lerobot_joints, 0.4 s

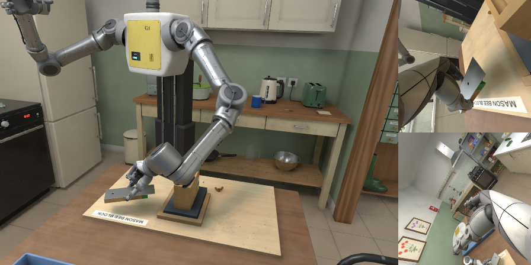R joints 43 44 -1 120 -106 61 -80, 556 -81 1474, 5 100 -3, 98 -5 -18, 104, tips 9 -10 133, 25 112 135, 7 113 135, -11 113 131. L joints 19 53 -42 65 -61 70 17, 525 325 872, 45 -41 -79, 68 74 0, 34, tips 13 -15 134, 16 -83 135, 7 -48 68, -11 -46 60. Torso joints 903. Camera 1005 912 1370, -78 -51 -35, -56 83 4
{"right_j1.pos": 42.8, "right_j2.pos": 43.8, "right_j3.pos": -0.6, "right_j4.pos": 119.7, "right_j5.pos": -106.2, "right_j6.pos": 61.1, "right_j7.pos": -79.5, "right_grip.pos": 100, "right_thumb_x.pos": 8.8, "right_thumb_y.pos": -9.9, "right_thumb_z.pos": 133.1, "right_index_x.pos": 24.9, "right_index_y.pos": 112.2, "right_index_z.pos": 134.9, "right_middle_x.pos": 6.5, "right_middle_y.pos": 112.7, "right_middle_z.pos": 135.4, "right_ring_x.pos": -11.4, "right_ring_y.pos": 113.1, "right_ring_z.pos": 131.4, "left_j1.pos": 19.4, "left_j2.pos": 53.2, "left_j3.pos": -41.7, "left_j4.pos": 65.2, "left_j5.pos": -61.3, "left_j6.pos": 69.6, "left_j7.pos": 16.6, "left_grip.pos": 33, "left_thumb_x.pos": 12.7, "left_thumb_y.pos": -14.9, "left_thumb_z.pos": 133.9, "left_index_x.pos": 16.2, "left_index_y.pos": -82.9, "left_index_z.pos": 135.5, "left_middle_x.pos": 6.8, "left_middle_y.pos": -48.3, "left_middle_z.pos": 67.9, "left_ring_x.pos": -10.7, "left_ring_y.pos": -46.3, "left_ring_z.pos": 60.0, "t1.pos": 903.4}

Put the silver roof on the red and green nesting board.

{"right_j1.pos": 42.8, "right_j2.pos": 43.8, "right_j3.pos": -0.6, "right_j4.pos": 119.6, "right_j5.pos": -106.2, "right_j6.pos": 61.1, "right_j7.pos": -79.5, "right_grip.pos": 100, "right_thumb_x.pos": 8.8, "right_thumb_y.pos": -9.9, "right_thumb_z.pos": 133.1, "right_index_x.pos": 24.9, "right_index_y.pos": 112.2, "right_index_z.pos": 134.9, "right_middle_x.pos": 6.5, "right_middle_y.pos": 112.7, "right_middle_z.pos": 135.4, "right_ring_x.pos": -11.4, "right_ring_y.pos": 113.0, "right_ring_z.pos": 131.4, "left_j1.pos": -0.8, "left_j2.pos": 65.2, "left_j3.pos": -28.7, "left_j4.pos": 89.7, "left_j5.pos": -57.7, "left_j6.pos": 49.8, "left_j7.pos": 33.6, "left_grip.pos": 19, "left_thumb_x.pos": 14.5, "left_thumb_y.pos": -40.6, "left_thumb_z.pos": 129.1, "left_index_x.pos": 19.1, "left_index_y.pos": -58.6, "left_index_z.pos": 129.5, "left_middle_x.pos": 6.9, "left_middle_y.pos": -47.6, "left_middle_z.pos": 68.3, "left_ring_x.pos": -10.7, "left_ring_y.pos": -46.1, "left_ring_z.pos": 60.3, "t1.pos": 903.3}
